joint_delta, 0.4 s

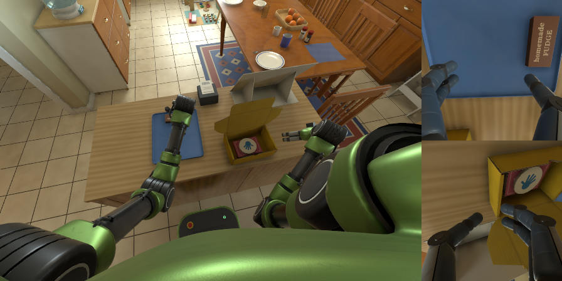R joints 49 -4 128 4 -89 -130, 401 -461 969, 45 30 -84, -11 95 28, 27, tips 0 -22 145, 12 22 146, -12 22 146. L joints -26 22 89 -20 -76 -169, 609 35 925, 1 21 -98, 99 -16 -2, 102, tips 0 60 145, 12 -59 147, -12 -59 147. Torso joints 653. Base. Head -12 61. Camera 97 -15 1640, 47 -10 -88, -20 -98 0

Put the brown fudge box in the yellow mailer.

R500500500500500500499t500500500i500500499m500500500 L563648230462622524501t500500500i500500500m500500500 B500500500 E499500
